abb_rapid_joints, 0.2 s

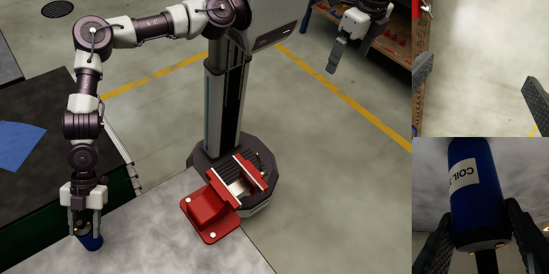R joints 59 105 -90 79 -26 -1 112, 322 -808 86, 47 -40 -79, 65 76 -1, 53. L joints 159 -12 -135 81 -26 74 -159, 439 -78 428, 0 0 -100, 0 100 0, 104. Torso joints 792. Camera 774 -729 950, -50 35 -79, 56 83 1
T_ROB_R: MoveAbsJ [58.6,104.8,-89.8,79.3,-25.6,-1.0,111.9], vmax, fine, tool0;
T_ROB_R: g_MoveTo 53.2;
T_ROB_L: MoveAbsJ [158.5,-11.9,-135.1,81.4,-25.7,73.6,-159.0], vmax, fine, tool0;
T_ROB_L: g_MoveTo 104.0;
Set_torso [792.3];

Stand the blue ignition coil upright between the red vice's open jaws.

T_ROB_R: MoveAbsJ [58.7,107.3,-84.8,82.3,-30.2,-0.5,110.6], vmax, fine, tool0;
T_ROB_R: g_MoveTo 43.7;
T_ROB_L: MoveAbsJ [154.4,-7.0,-130.9,85.6,-25.7,67.2,-154.9], vmax, fine, tool0;
T_ROB_L: g_MoveTo 64.0;
